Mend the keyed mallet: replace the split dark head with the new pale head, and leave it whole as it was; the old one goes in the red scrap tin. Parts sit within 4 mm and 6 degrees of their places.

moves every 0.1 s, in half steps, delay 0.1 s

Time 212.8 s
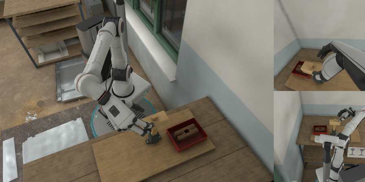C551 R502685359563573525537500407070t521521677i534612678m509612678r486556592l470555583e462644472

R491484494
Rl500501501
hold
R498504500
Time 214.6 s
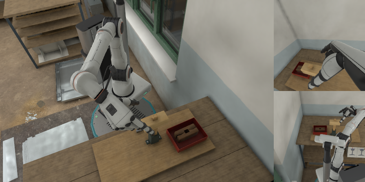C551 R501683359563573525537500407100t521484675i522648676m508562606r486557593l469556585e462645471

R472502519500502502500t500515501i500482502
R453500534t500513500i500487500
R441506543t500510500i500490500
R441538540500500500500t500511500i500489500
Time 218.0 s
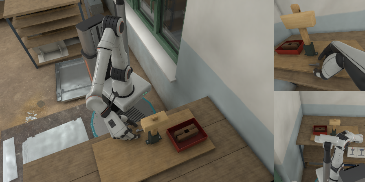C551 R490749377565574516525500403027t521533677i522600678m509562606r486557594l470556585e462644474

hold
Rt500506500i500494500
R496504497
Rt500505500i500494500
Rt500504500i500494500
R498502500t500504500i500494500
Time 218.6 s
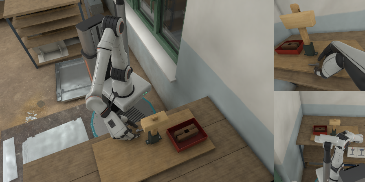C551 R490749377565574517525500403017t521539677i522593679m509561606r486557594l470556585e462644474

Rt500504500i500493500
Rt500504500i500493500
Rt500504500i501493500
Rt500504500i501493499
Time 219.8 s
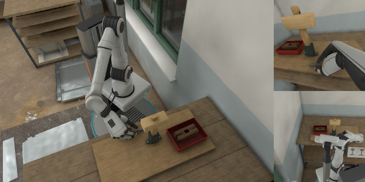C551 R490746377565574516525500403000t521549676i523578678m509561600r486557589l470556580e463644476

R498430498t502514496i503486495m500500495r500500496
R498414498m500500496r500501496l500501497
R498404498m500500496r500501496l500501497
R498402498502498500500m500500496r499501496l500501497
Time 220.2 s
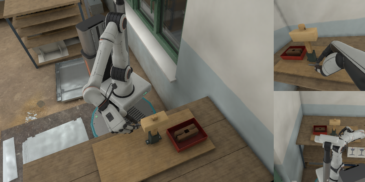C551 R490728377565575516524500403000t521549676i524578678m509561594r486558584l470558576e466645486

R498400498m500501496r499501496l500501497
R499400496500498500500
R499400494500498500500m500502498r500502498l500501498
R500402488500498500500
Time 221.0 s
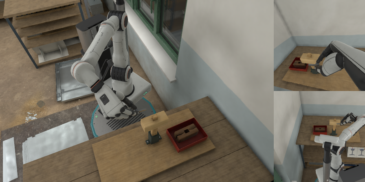C551 R492688368562576517527500404002t521549676i524578678m509564589r485561579l469559572e466645485

R511492421
R512514447498498500500
R511524476498500502500
R509526496t503514496
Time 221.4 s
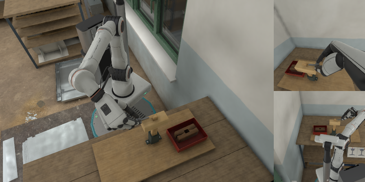C551 R495688357560578519529501404002t521549676i524578678m509565589r485561579l469559572e463644474

R506524501
R500516500
R498508500498500498500
hold
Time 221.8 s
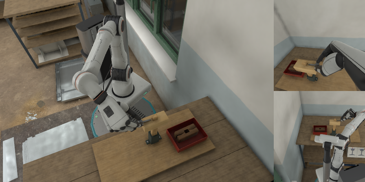C551 R496691357561578518528500404002t522549676i524578678m509565589r485561579l469559572e463644476

hold
hold
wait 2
R500502500500504500500
R502502502500508500500
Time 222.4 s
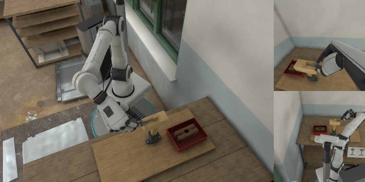C551 R496692357561577517527500404002t522549676i524578678m509565589r485561579l469559572e463644476

R503502505500508500500
R504502503500506500500
R506502503500504500500
R509502504
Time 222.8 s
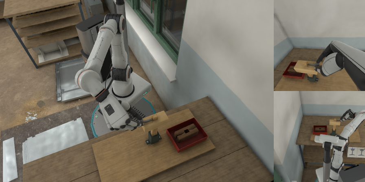C551 R497692358562577514523500403002t522549676i524578678m509565589r485561579l469559572e464644479

R511502504
R510502502
hold
hold
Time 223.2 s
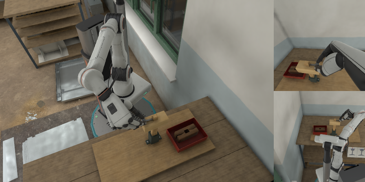C551 R499692359562578514523500403002t522549676i524578678m509565589r485561579l469559572e464645481

R496502499500500498500
Rt504514496i501486495
R498502498
R500502498
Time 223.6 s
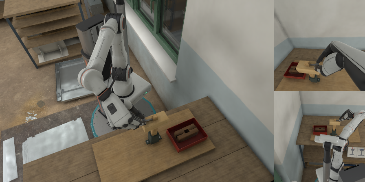C551 R499692359562577514523499403002t523548676i523578678m509565589r485561579l469559572e464645481

R510504502
R521504508500500498500
R529504510501500496500
R527504509501500496500
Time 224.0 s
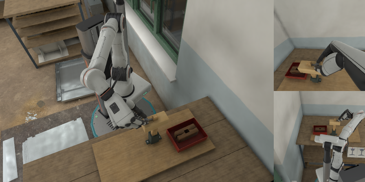C551 R504692361563576514523500403002t523549676i523578678m509565589r485561579l469559572e464645483

R519502508
R513502505
R511502504
R509504504
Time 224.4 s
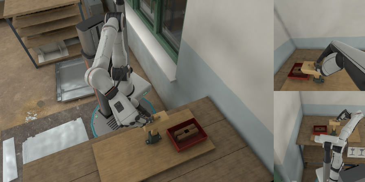C551 R507692362564576514523499403002t522549676i523579678m509565589r485561579l469559572e464645485

hold
hold
R498502500
R494502497
hold
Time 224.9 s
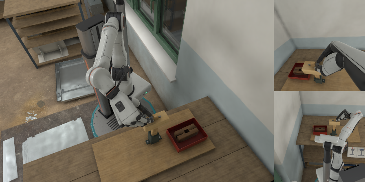C551 R508692362564576514523499403002t522549676i523579678m509565589r485561579l469559572e464645485

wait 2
Rt501507498i501492497
Rt501500500i500499500
Rt500499500i500501500
Rt500499500i500501500
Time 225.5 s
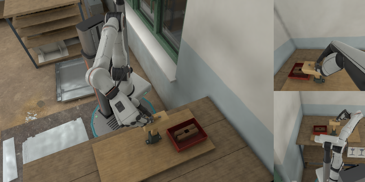C551 R508692362564576514523499403004t522547676i523580679m509565589r485561579l469559572e464645485

Rt501498500i500502500
R496500499t501497500i500503500
R486490497t500492500i498512499m500497504r500498505l501498505
R475474493t499487500i498516499m500499505l500498505
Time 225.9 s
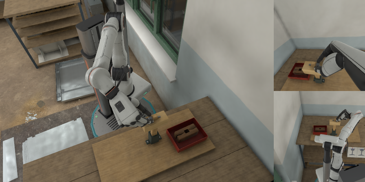C551 R507691362564576514523499403010t522543677i522585678m509563590r485560581l469559573e464645485

R465456491t499484500i499518500m500499510r500498509l501497508
R457438490t500486500i500514500m500500507l500499505
R453430489502500500500t500493500r500501505l500500504
R455430489t500499500m499499506r500500503l501500502
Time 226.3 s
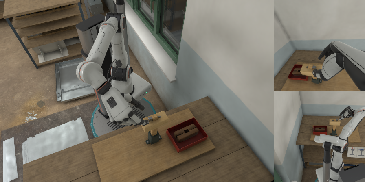C551 R498678360564576514522500402037t522526677i521605678m509562599r486559590l469556581e464645481

R467444492r500500503l501500502
R477462493m500500504r500499502l501500502
R487482495r500499502l501500502
R494494497
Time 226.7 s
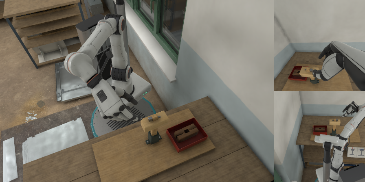C551 R493669359564576515522500403036t522527677i522606678m509562605r486558593l470556584e463644477

hold
hold
hold
hold
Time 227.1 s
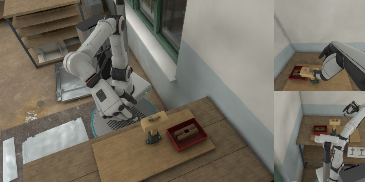C551 R493669359564576515522500403036t522527677i522606678m509562605r486558594l470556584e463644477

hold
hold
hold
hold
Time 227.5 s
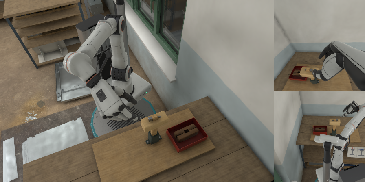C551 R493669359564576515522500403036t522527677i522606678m509562605r486558594l470556584e463644477

hold
hold
hold
hold
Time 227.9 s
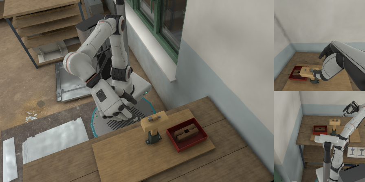C551 R493669359564576515522500403036t522527677i522606678m509562605r486558594l470556584e463644477

done
